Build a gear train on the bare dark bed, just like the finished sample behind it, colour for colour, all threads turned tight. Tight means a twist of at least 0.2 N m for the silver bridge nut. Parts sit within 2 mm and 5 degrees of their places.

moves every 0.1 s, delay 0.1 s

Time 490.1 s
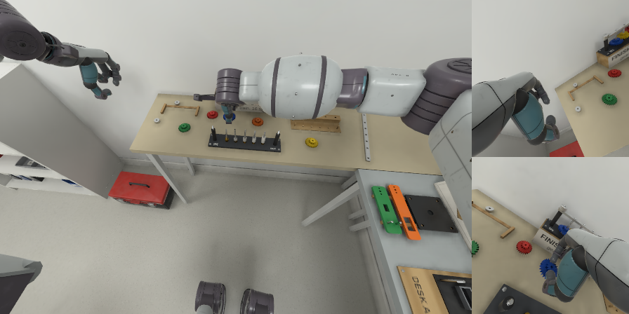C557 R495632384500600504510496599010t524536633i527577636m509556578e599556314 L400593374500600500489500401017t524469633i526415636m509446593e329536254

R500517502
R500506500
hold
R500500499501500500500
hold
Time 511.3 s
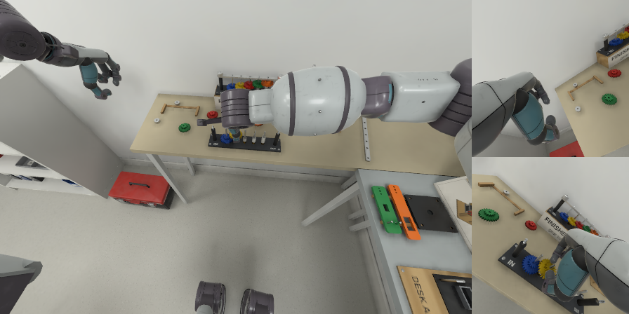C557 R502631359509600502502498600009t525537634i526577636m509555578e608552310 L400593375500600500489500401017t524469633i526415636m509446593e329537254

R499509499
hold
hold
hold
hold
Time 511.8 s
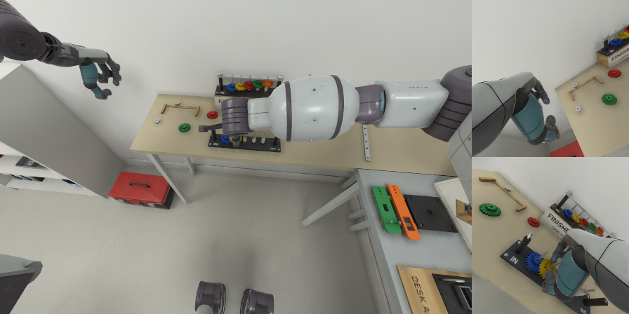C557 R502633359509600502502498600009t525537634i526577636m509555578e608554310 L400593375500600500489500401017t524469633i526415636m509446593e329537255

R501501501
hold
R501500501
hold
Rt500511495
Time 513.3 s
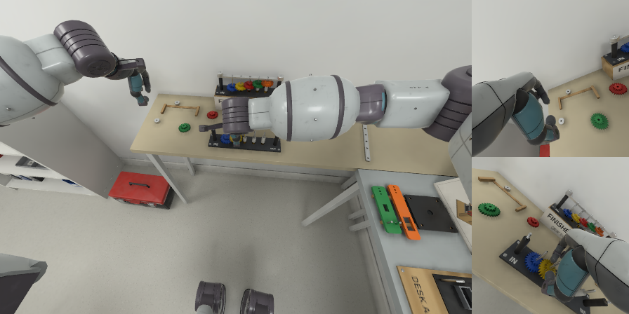C557 R502632359509600502502498600014t525533634i526580636m509555579e608552310 L426608382500600501518501402017t524469633i526415636m509446593e343559283

R512462500m500498509 L550528514501485501500e543535549
R526463499m500500508 L550528514501484501500
R541470498499501501500m500501506e539479477 L550527514501484501500
R551481496499501502500m500501505e545484469 L550528514501485501500
R556486496499502502500e549486463 L549527514501485501500
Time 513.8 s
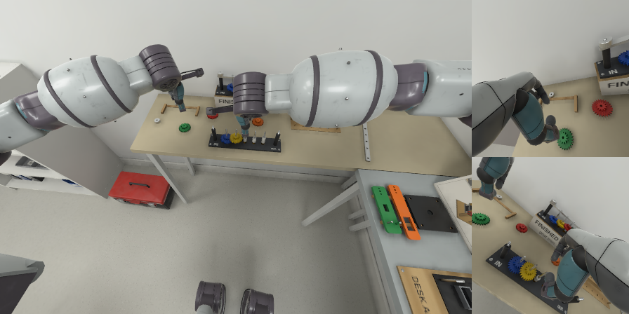C557 R514615358509600502503498600018t524531634i525585636m509554591e624542301 L452622389500600502545502410017t524469633i526415636m509446593e367577305

R557488496e547490460 L546526513501486502500
R557488497500501501500e544492457 L539522512501488502500
R556489496500501501500e542492455 L530518509501491501500
R556488496500502502500e539491453 L517509505501495501500
R557488496e535492452 L506503501
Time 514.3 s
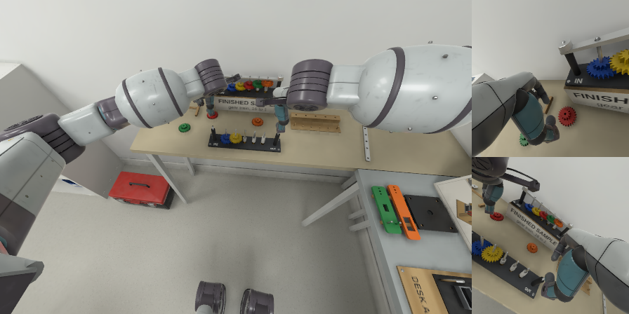C557 R543609356506600501505498600018t524531634i525585636m509554593e646537278 L471633395498600503562504422017t524469633i526415636m509446593e388586316

R557488496499501501500e534492450
R556488496499501501500e529494451
R556488496499502501500e526495451
R557487497500502501500e523494451
R557489497500502501500e520494453
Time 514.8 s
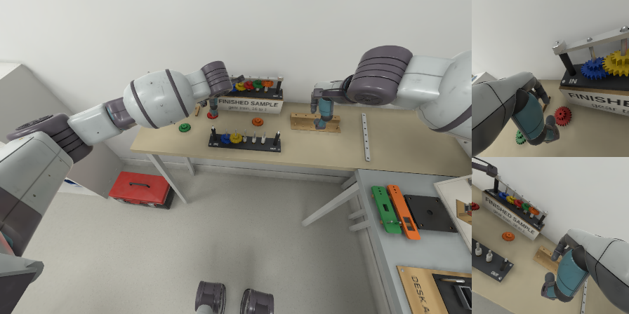C557 R575602354504600501508499600018t524531634i525585636m509554593e660534253 L472634395497600504562505422017t524469633i526415636m509446593e389587316

R557489496500501502500
R557488497500501502500
R557488496500502501500
R555489496500502501500e509498461
R552489496e507498465
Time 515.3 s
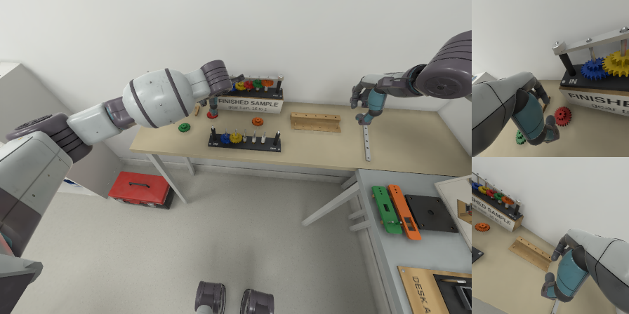C557 R601596352501600500510499600018t524531634i525585636m509554593e667533230 L471633395497600504562505422017t524469633i526415636m509446593e389586316

R545490498500501501500e504497474
R534494498
R519496499
hold
hold
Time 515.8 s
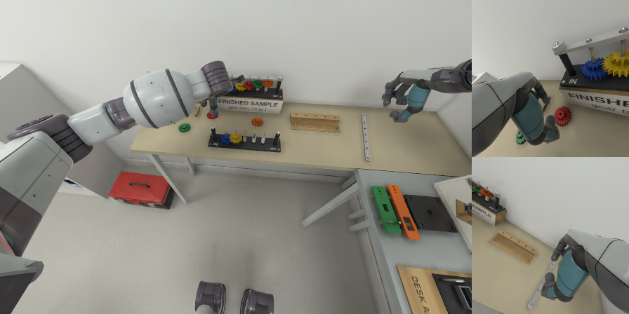C557 R619593351500600500511500599018t524531634i525585636m509554593e669533221 L472634395497600503562505422017t524469633i526415636m509446593e389587316

hold
R500500500
L502501500500499500500
L508508501500496499500
L514515503500493499500
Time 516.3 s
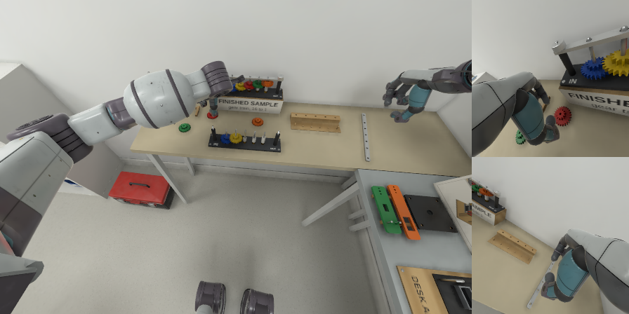C557 R619593351500600501511499599018t524531634i525585636m509554593e669533221 L472634395497600503563505423017t524469633i526415636m509446593e390588317

L512519503500494500500
L505516502
L500510500
hold
hold
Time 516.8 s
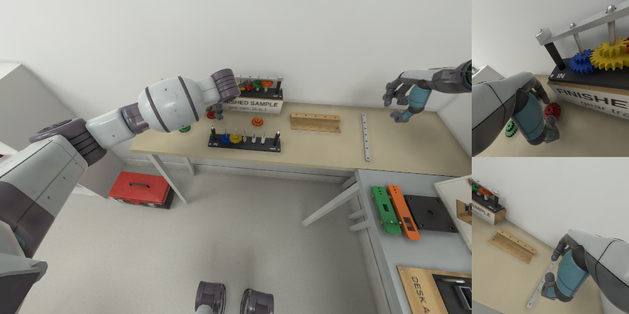C557 R619593351500600500511500599018t524531634i525585636m509554593e669533221 L476641396497600503568504427017t524469633i526415636m509446593e395591317

hold
L500501500
L500502500
hold
hold
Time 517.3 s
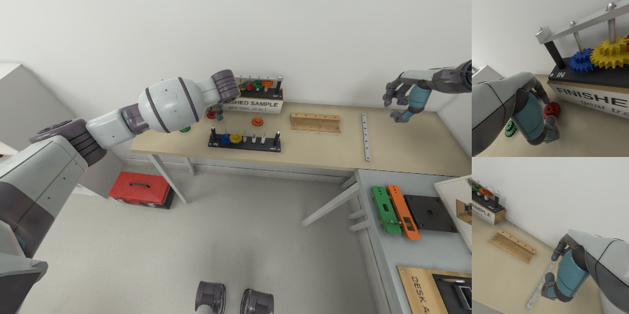C557 R619593351500600500511500599018t524531634i525585636m509554593e669533221 L476642396497600503568504427017t524469633i526415636m509446593e395592317

hold
L500501500
L500502500
hold
hold
hold
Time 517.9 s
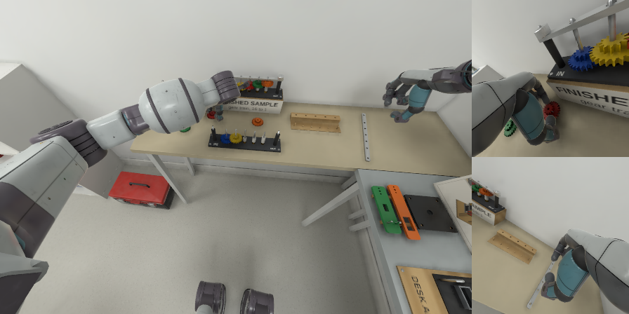C557 R619593351500600500511500599018t524531634i525585636m509554593e669533221 L476642396497600503568504427017t524469633i526415636m509446593e395592317

L499500501t500497500i500504499
L498500502t500495500i500505500
Li501505500
L499500500i501505500
Li501505500
Lt500501500i499500500
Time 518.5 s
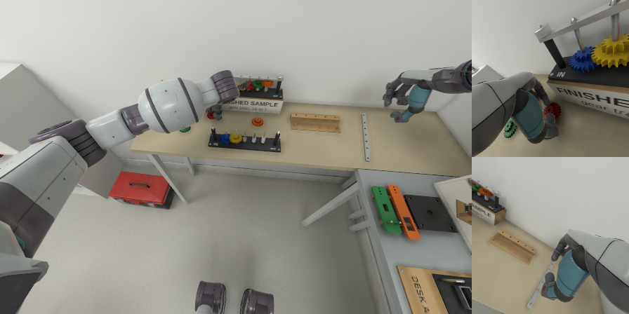C557 R619593351500600500511500599018t524531634i525585636m509554593e669533221 L475642396497600503568504427010t524465633i526422636m509446593e395592317

L500500500t500499499i500503499m500500499
Li500502498m500500497
Lt501497499i501504499m500500496
L500499500i501504499
L500496500t500496499m500500497
L500492500i501505498m500500497
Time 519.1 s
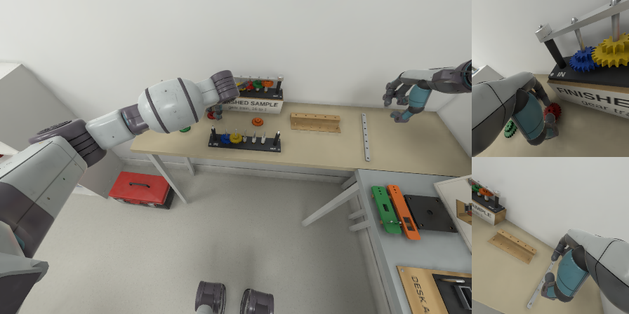C557 R619593351500600500511500599018t524531634i525585636m509554593e669533221 L475642396497600503568504427009t525464633i527423636m509446588e395592317

L501487498500501500500t500494498i501506498m500500497e497492503
L503482494500503500500
L507477485500510500500t501493497i501507497m500500498
L511473476500518500500
L515471468500524500500t501491497i501508496m500500498
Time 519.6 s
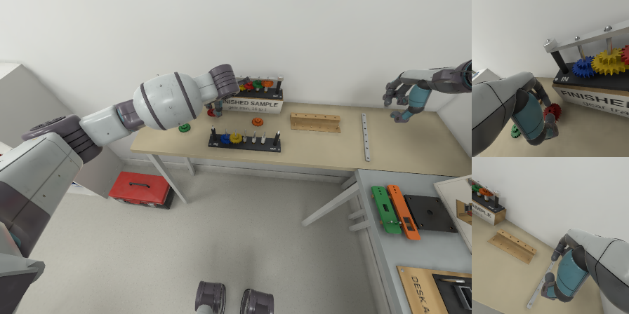C557 R619593351500600500511500599018t524531634i525585636m509554593e669533221 L477633392497600504561505421009t524464633i527423636m509446585e390587316

L518471462499527500500e476483494
L521472459499528500500t501490497i501509496m500499498e477482494
L521471460499529500500e479483494
L520473461499528500500t501489495i502510495m500499498e481485494
L519477462499526499500e483487494
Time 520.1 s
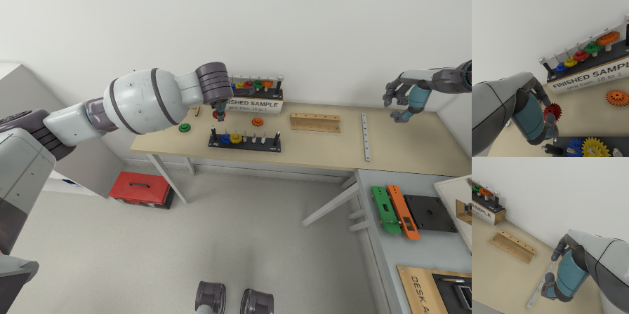C557 R619593351500600500511500599018t524531634i525585636m509554593e669533221 L487618373499600505516505401009t524464634i526423636m509445583e379579314

L516485467499521499500t501488495i502512495m500500498
L512494474499515499500
L508499486i502512494m500500498
L503500495
L501500500499500500500
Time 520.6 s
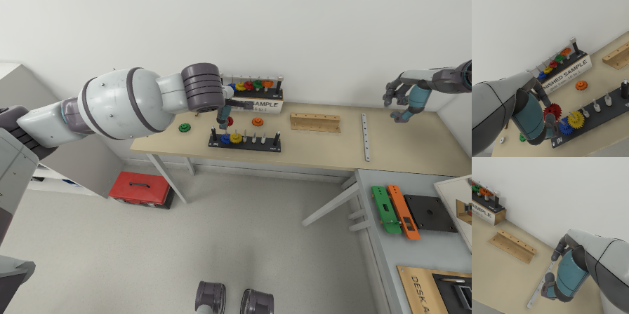C557 R619593351500600500511500599018t524531634i525585636m509554593e669533221 L493613360500600505490505401009t524464634i526423636m509444580e376577312

hold
L502500500499501500500
L514501499500503499500
L527503498501505498500
L537508498502507498500e523510512
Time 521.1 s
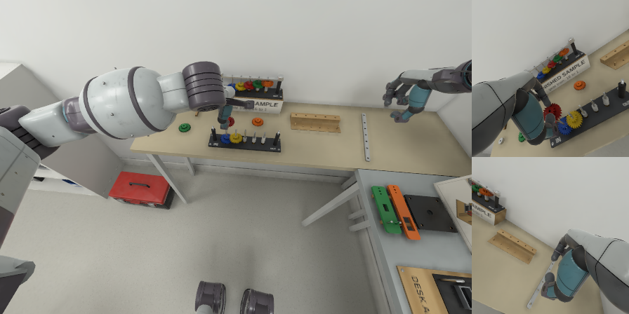C557 R619593351500600501511499599018t524531634i525585636m509554593e669533221 L497613359501600504487504401010t524464634i526423636m509444579e380579314

L537512498502508498500e523510511
L527516498e516511505
L514518498501503499500t501487494i502512494m500500499e508511499
L504511500e501506497
L500505499
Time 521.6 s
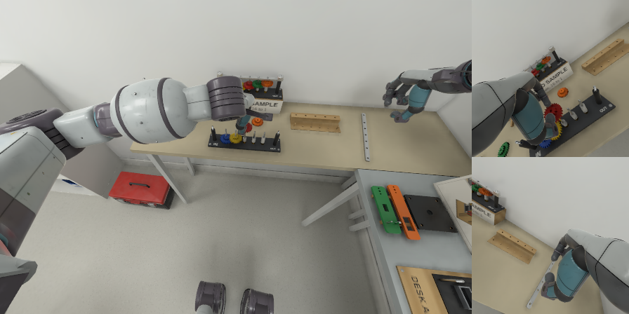C557 R619593351500600501511500599018t524531634i525585636m509554593e669533221 L510620358504600506478507403009t524464634i526424636m509444579e387584316

hold
hold
L500501501
L499502501
L499504500
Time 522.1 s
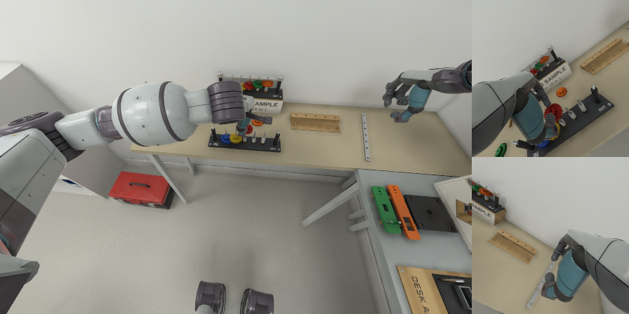C557 R619593351500600500511500599018t524531634i525585636m509554593e669533221 L510621359504600507478507403009t524464634i526424636m509444579e386584316

L499506500
hold
L500506500500500500500
hold
L500500500
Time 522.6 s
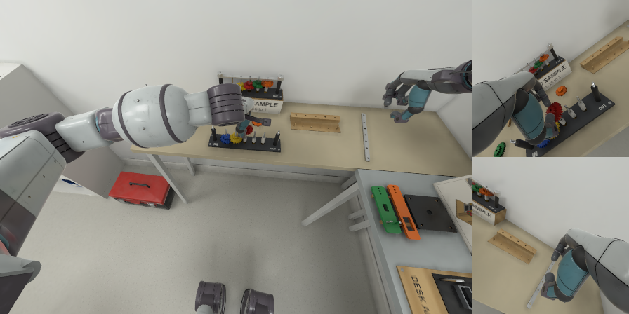C557 R619593351500600500511500599018t524531634i525585636m509554593e669533221 L509623358504600507478508403009t524464633i526423636m509444579e386585315

L500502500500501500500
L501511499500505500500
L501521497500509500500
L500528498499508500500
L499523500e495505494
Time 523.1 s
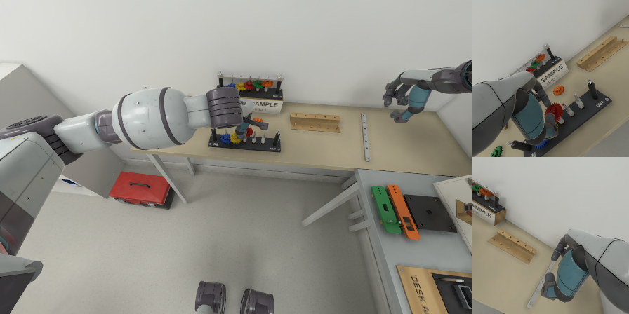C557 R619593351500600500511500599018t524531634i525585636m509554593e669533221 L510630358505600506469507405009t524463633i526423636m509444579e384587313

L499513500
L499507499
L499507500
hold
hold
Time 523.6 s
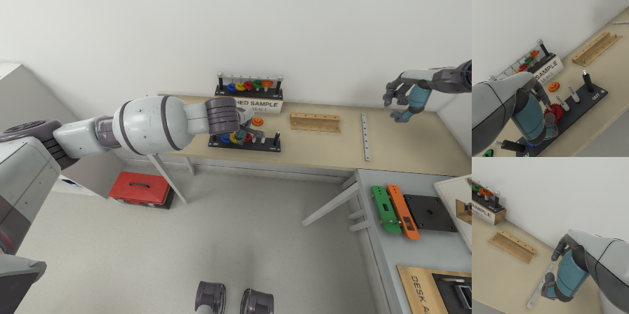C557 R619593351500600501511499599018t524531634i525585636m509554593e669533221 L510632358506600506468508405009t524463633i526423636m509444579e383587313

L499501500t502488496
L499496500500499501500
L499495500500496500500
L500496499500494500500
L501499499500495500500
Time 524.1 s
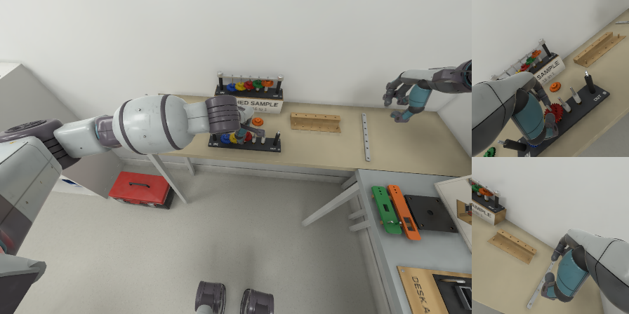C557 R619593351500600500511500599018t524531634i525585636m509554593e669533221 L510630357505600506474507404009t524463633i526424636m509444579e384587313

hold
hold
hold
L500504500
L500508500
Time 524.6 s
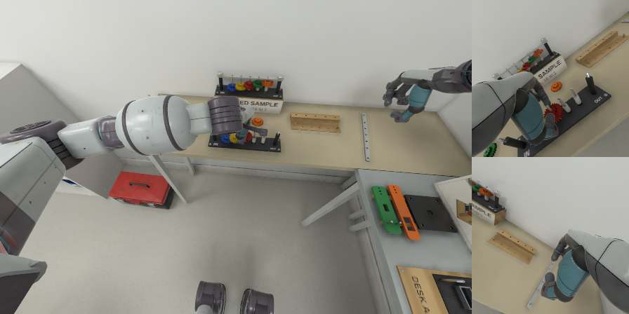C557 R619593351500600500511500599018t524531634i525585636m509554593e669533221 L510631358505600506475507404009t524463633i526424636m509444578e385588313

L500508500
L499505500
hold
hold
hold
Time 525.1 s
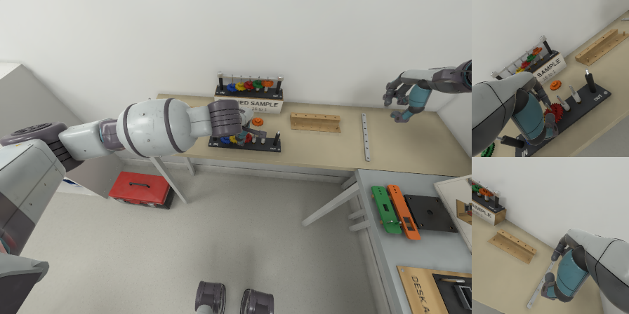C557 R619593351500600501511499599018t524531634i525585636m509554593e669533221 L510633358505600507475508404009t524463633i526423636m509444579e385589312

Lt501494498i501507497
Lt501500500i500501500
Lt500501500i500499500
hold
Lt500502500i500498500
Lt500502500i500498500
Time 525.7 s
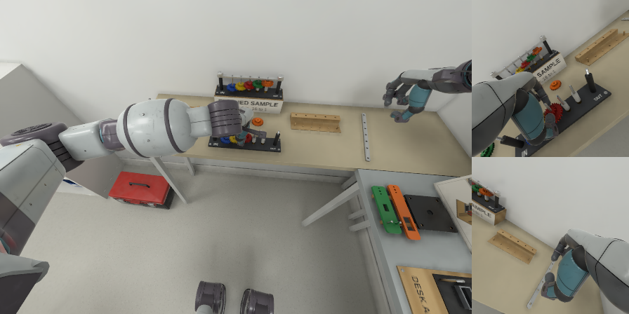C557 R619593351500600500511500599018t524531634i525585636m509554593e669533221 L510633358505600507475508404011t524465633i526422636m509444578e385589312

L500501500t500506500i499494500m500500501
Li499492499m500501507
Lt500503500i499495499m500502509
Lt500499500m500502509
L500491500m500500507e500493504
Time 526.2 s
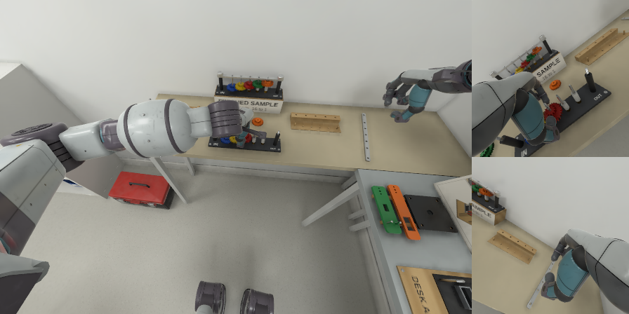C557 R619593351500600500511500599018t524531634i525585636m509554593e669533221 L510633358505600506475507404018t524470633i525415635m509447587e385589312

L500476500m500499505e500487508
L499460501e500481510
L497450501m500500502e499478511
L486451504e491475506
L471462507499499501500e478476497
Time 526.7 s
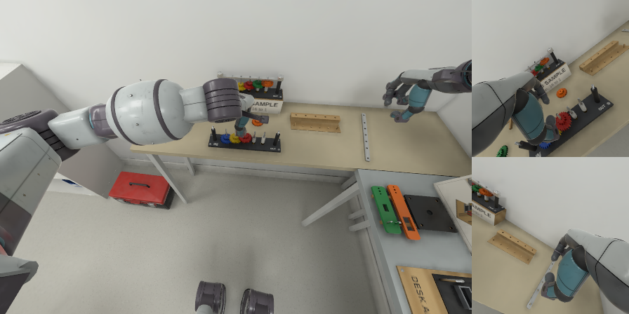C557 R619593351500600500511500599018t524531634i525585636m509554593e669533221 L507614358505600507475508404017t524468633i525415635m509446593e383580316

L458481512499497501500e467480485
L450502514499497501500e461486475
L447517514499497501500e459491469
L447523514499496501500e461493467
L449523515499496500500e465491467
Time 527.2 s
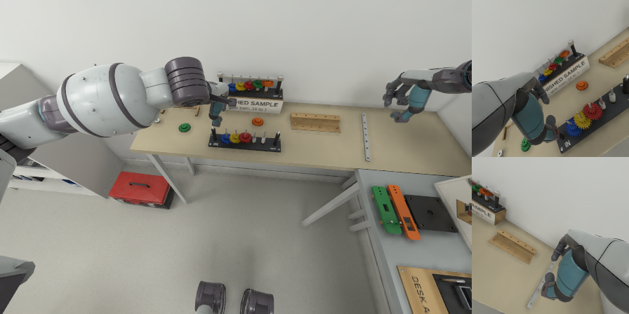C557 R619593350500600500511500599018t524531634i525585636m509554593e669533221 L483615365503600505480506402017t524468633i525415635m509446593e364572304

L449523515500497501500e468489468
L448524514500497501500e470489469
L448524513499496501500e472489470
L449523514499496500500e477489472
L451524514500497501500e480490475
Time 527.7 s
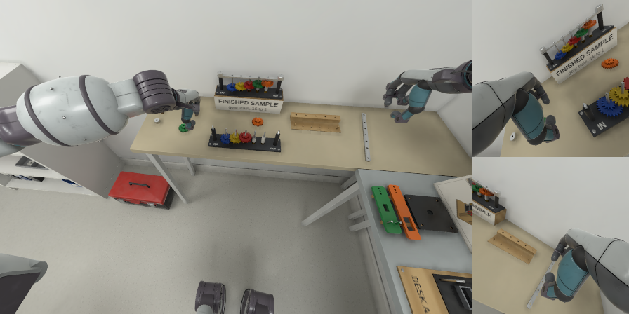C557 R619593351500600501511499599018t524531634i525585636m509554593e669533221 L457627373501600504486504401017t524468633i525415635m509446593e350567289

L458525511500497501500
L469525508
L482517506500499500500
L492509502500499500500
L499502500
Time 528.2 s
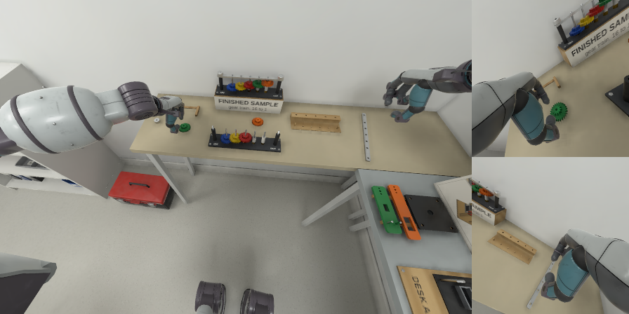C557 R619593350500600501511500599018t524531634i525585636m509554593e669533221 L442637377501600504489504401017t524468633i525415635m509446593e345565282

hold
hold
hold
L506506502
L512512504500501500500
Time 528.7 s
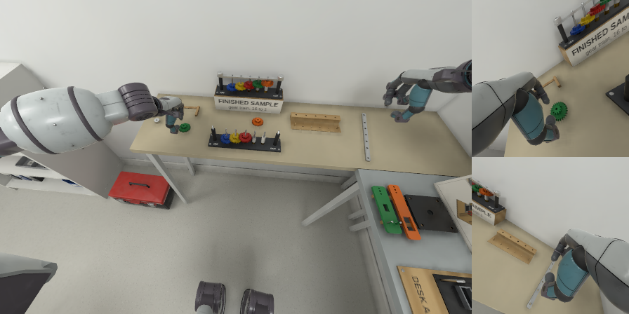C557 R619593351500600501511499599018t524531634i525585636m509554593e669533221 L443637377501600504489504401017t524468633i525415635m509446593e345566283

L510515503
L504512502
L500507500
L500503499
hold
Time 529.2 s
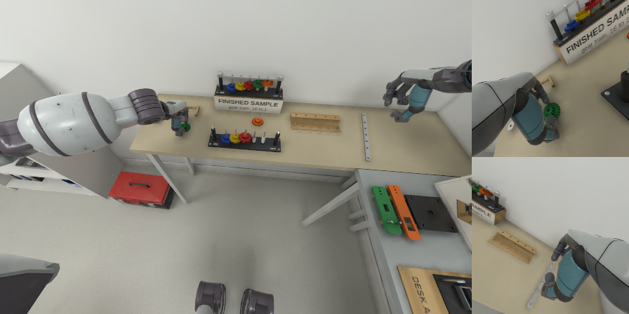C557 R619593351500600501511500599018t524531634i525585636m509554593e669533221 L446642378501600504488504401017t524468633i525415635m509446593e348569284

hold
Lt500499500i500501500
Lt500495500i501505500
hold
Li501505500
Li500505500
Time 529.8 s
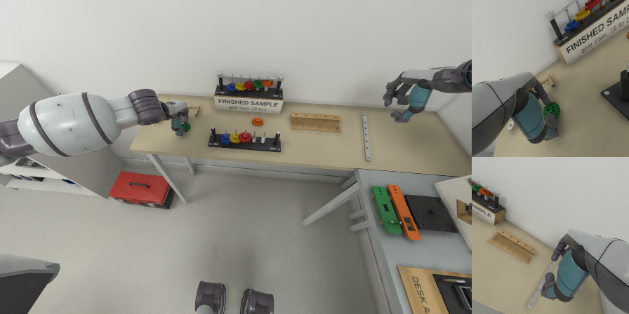C557 R619593350500600500511500599018t524531634i525585636m509554593e669533221 L446642378501600504488504401011t524464633i526420635m509446593e348569284

Lt500503500i499500500
Lt500500499i500502499m500500499
Lt501495497i501505497m500500496
Lt501490496i502510496
L500496500m500500496
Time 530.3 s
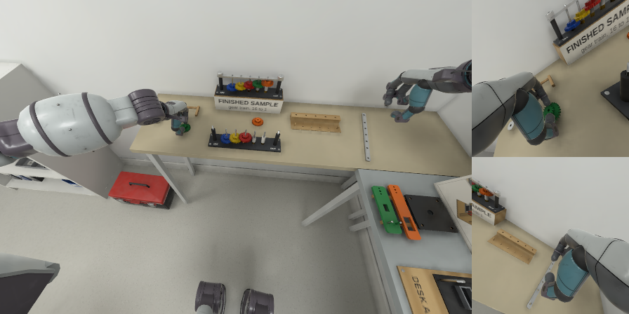C557 R619593350500600500511500599018t524531634i525585636m509554593e669533221 L446642378501600504488504401009t524464632i526422634m509446590e347569284

L500490500t501491497i502510496m500500496
L500483500t501490497m500500496
L502477499m500500496
L507466498i501510496m500500496e500488505
L515458496e503488510
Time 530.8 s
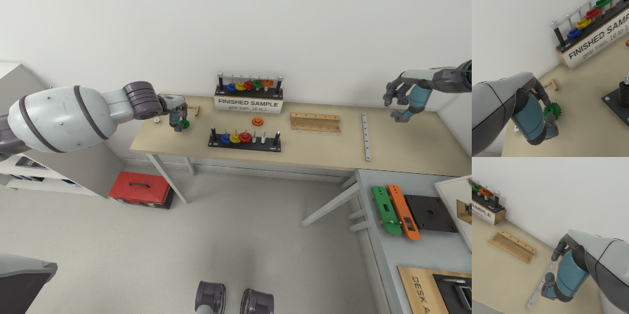C557 R619593351500600500511500599018t524531634i525585636m509554593e669533221 L447633377501600504488504401009t525464633i527423635m509446584e347566285

L528459493t501489496m500500496e509495517
L540468489t501490496m500499497e518505525
L550478487t501489495i502510495e526512531
L554487485m500498498e532516534
L556493484m500499499e536518535
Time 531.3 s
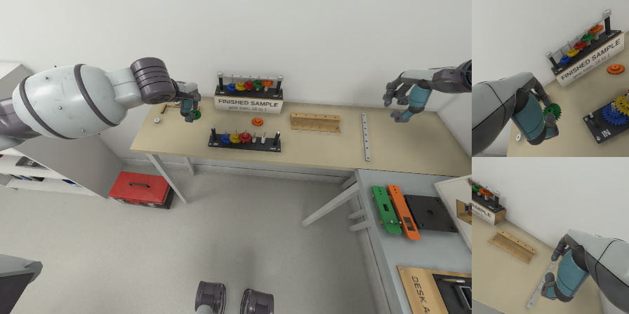C557 R619593351500600500511500599018t524531634i525585636m509554593e669533221 L467617371501600504488504401009t525464633i526423635m509445579e356569297

L556494485e540518535
L556492485e543517535
L556493484e546516534
L556494484e549515532
L556494485500499500500e551513531
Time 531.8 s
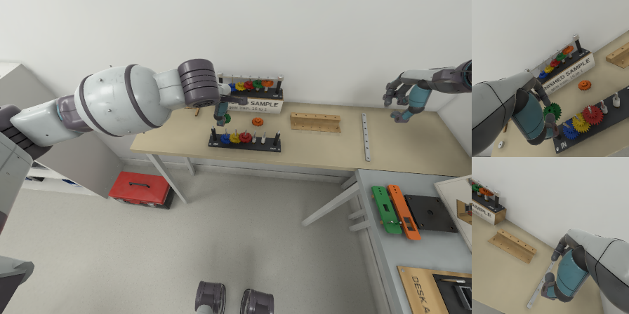C557 R619593351500600500511500599018t524531634i525585636m509554593e669533221 L499614362501600504488504401010t525464633i526423635m509444579e379578314

L554498485e552513527
L550504485e549514522
L538511489e537513513
L524518493
L511513497t500490496i501509496
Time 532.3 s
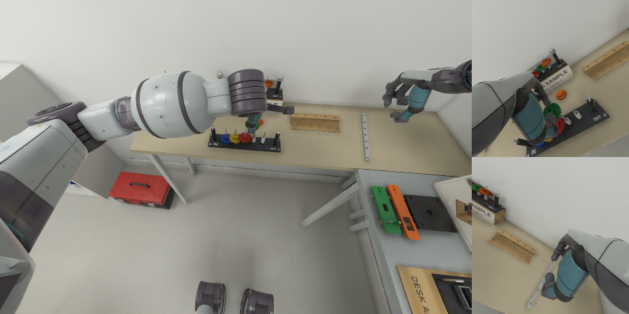C557 R619594351500600500511500599018t524531634i525585636m509554593e668533221 L518618357500600504489504401010t525464633i526423635m509444579e400584323

Lt500494497i501506497
L500500500t500495498i501505498
hold
L500501500500501499500
L499504500501501496500
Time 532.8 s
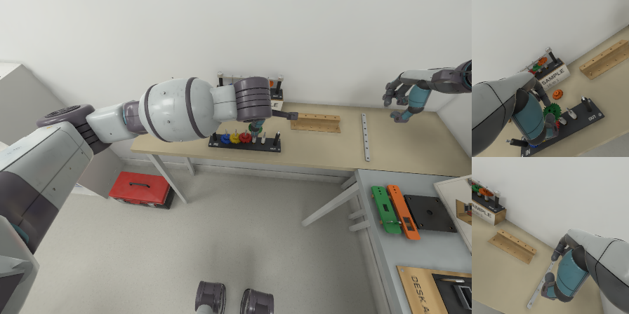C557 R619593351500600500511500599018t524531634i525585636m509554593e669533221 L519619356501600504489504401010t524464633i527423635m509444579e401585323

L499508500503501494500
L499507500502501495500
hold
L500500500
hold
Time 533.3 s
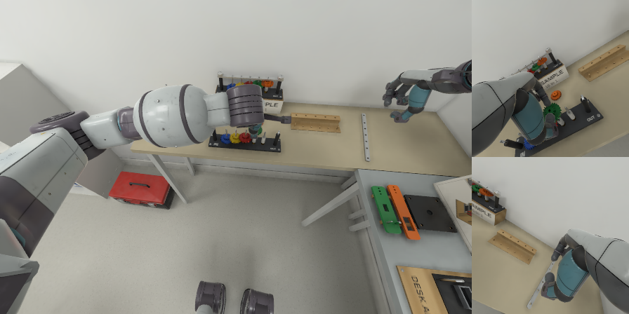C557 R619593351500600501511499599018t524531634i525585636m509554593e669533221 L519621356507600506488507401010t524464633i527423635m509444579e397588320

hold
L500503500
L500507499
L500506499
hold
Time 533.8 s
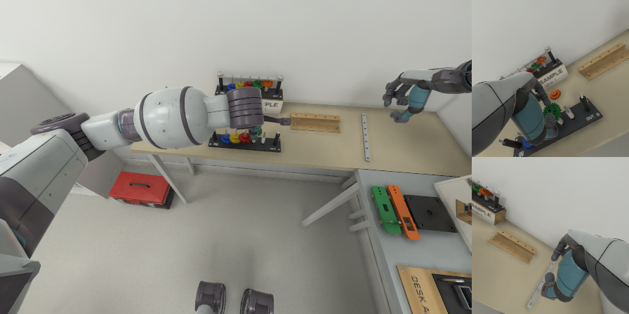C557 R619593351500600500511500599018t524531634i525585636m509554593e669533221 L519623356507600506488507401010t524464633i527423635m509444579e397589320

L500500501501500500500
hold
L500500500
L500501500
L500509500500501500500
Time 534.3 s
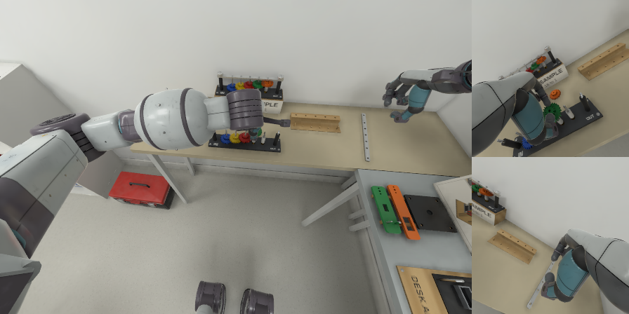C557 R619593351500600500511500599018t524531634i525585636m509554593e669533221 L519623356507600507488507401010t524464633i527423635m509444579e397589319

L501517501500502500500e496503497
L500519500500502500500
L500517500t501494498i501506497
L500512500t501496499i501505498
L499507501
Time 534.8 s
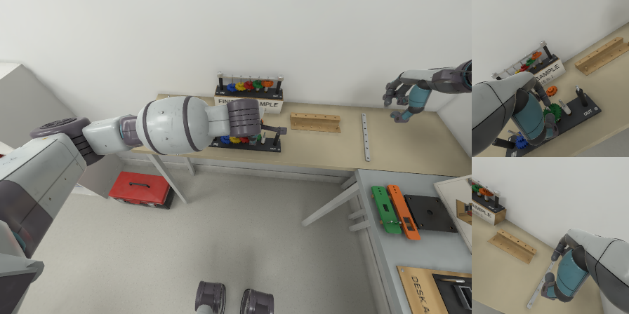C557 R619593351500600501511499599018t524531634i525585636m509554593e669533221 L519630356507600507486508401010t524464633i527423635m509444579e396591318

Lt501494498i501506498
Lt501493497i501507497
Lt501492497i501508497
Lt501490497i501509497
L499503500t500489496i501510496
L499499500
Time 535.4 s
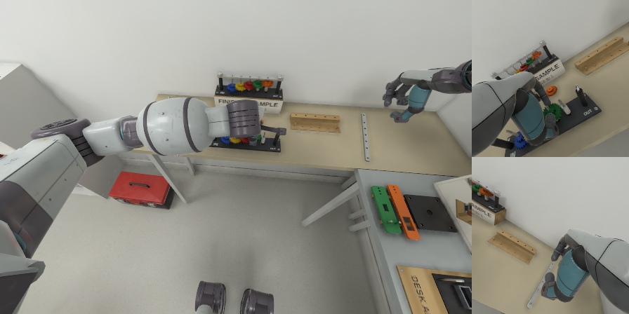C557 R619593351500600501511499599018t524531634i525585636m509554593e669533221 L519631357507600507486508401010t525464633i527423635m509444579e396591318

L499494500t501489496
L499494500500497500500
L500496500500494500500t501492497i501507497
L501499499500495500500t501495498i501504498
hold
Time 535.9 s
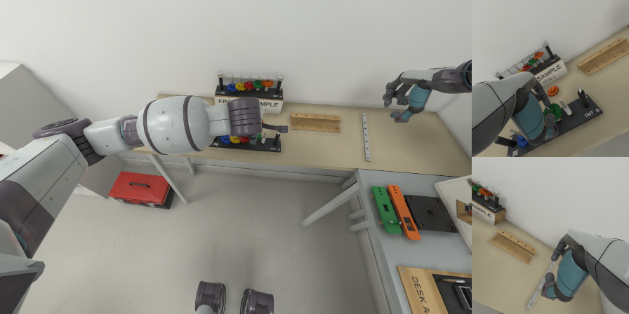C557 R619593351500600500511500599018t524531634i525585636m509554593e669533221 L519629356507600507491507401010t524464633i526423635m509444579e398591318

hold
hold
L500504500
L500508500
L500508500
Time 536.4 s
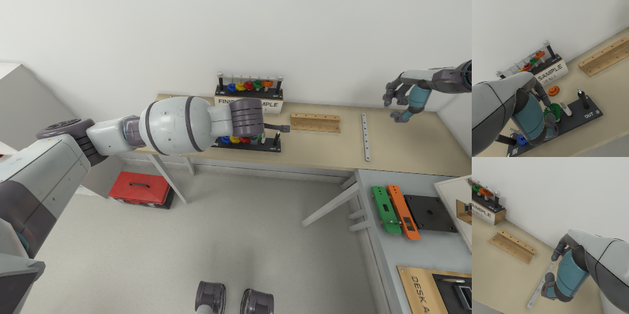C557 R619593351500600500511500599018t524531634i525585636m509554593e669533221 L519630356507600507491507401010t525464633i527423635m509444579e398592318

L499505501
Le499498501
hold
L500501500
hold
